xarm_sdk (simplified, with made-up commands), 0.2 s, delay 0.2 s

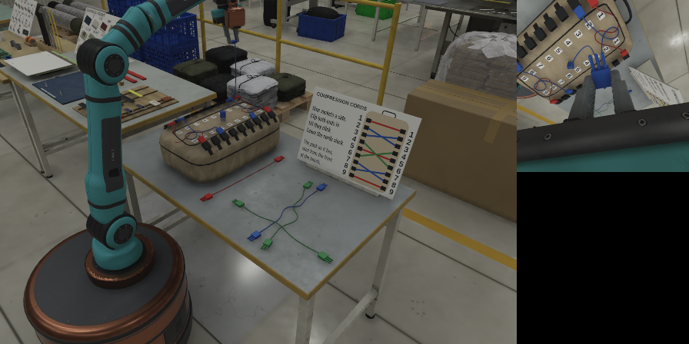R 652 254 440, 14 -15 -98, 99 3 14, 22. Camera 107 -1217 884, 34 76 -56, 91 -41 0
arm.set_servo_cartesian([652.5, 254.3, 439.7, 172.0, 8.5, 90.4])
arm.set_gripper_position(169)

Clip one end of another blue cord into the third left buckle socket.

arm.set_servo_cartesian([666.4, 244.7, 295.9, 176.0, 27.0, 109.6])
arm.set_gripper_position(0)
